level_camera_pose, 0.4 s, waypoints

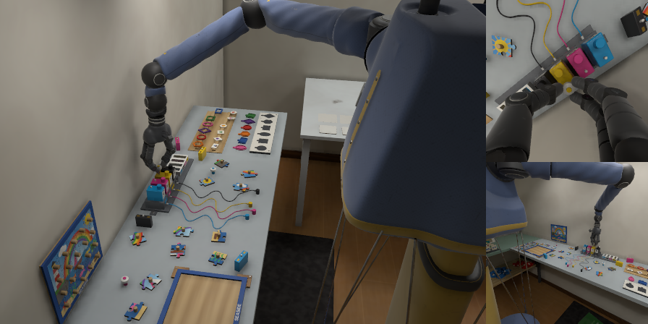R -310 917 1439, -4 100 -3, -75 -5 -66, 11, tips 0 -18 176, 15 17 178, -15 16 177. Base. Camera 1842, 1 53 85, 100 -1 0
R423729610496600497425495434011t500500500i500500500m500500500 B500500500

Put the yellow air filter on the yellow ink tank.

R422732610496600497425495434000t500510497i500491497m500493497
